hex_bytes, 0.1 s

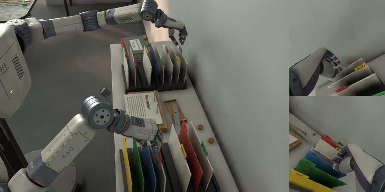R 15 618 491, 17 98 3, 97 -17 17, 10, tips 15 34 124, 21 59 126, 4 59 125, -12 60 121, -28 62 109. L 173 593 1091, 25 97 4, -96 25 -14, 10, tips 15 -34 124, 21 -59 126, 4 -59 125, -12 -60 122, -27 -62 109. Base. Camera 818, 0 65 76, 100 0 0

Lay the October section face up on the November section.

800800800800800800E528008008008008008008008008008008008008008008007E17E68677CF8087FAE52800800800800800800800800800800800800800800800800800800
